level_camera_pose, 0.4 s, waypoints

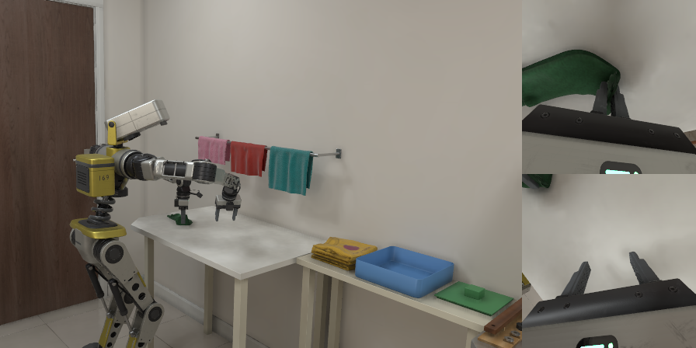R -146 554 2120, -14 91 40, 95 0 32, 71. L -373 626 2301, 0 100 0, 17 0 -99, 8. Base. Camera 649, 1 16 99, 100 -4 0
R463638780486591540595500532071 L407657825500600500517500401008 B500500500

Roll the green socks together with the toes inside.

L406654828504598479520479404006
